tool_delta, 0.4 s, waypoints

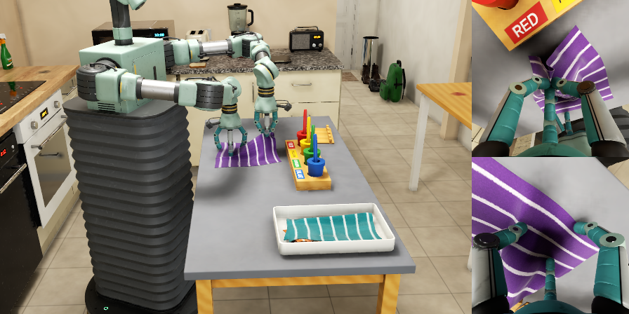R -40 719 1699, 0 100 0, -1 0 100, 84, tips 0 -50 147, 43 25 147, -43 25 147. L 97 655 1688, 0 100 0, 1 0 -100, 0, tips 0 9 144, 6 -4 144, -4 -4 143. Base. Camera 739, -1 41 91, 100 3 0

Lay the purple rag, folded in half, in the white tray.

R500501505500500500492t500505500i494497500m506497500 L500500500500500500531t500474482i471518472m528518472
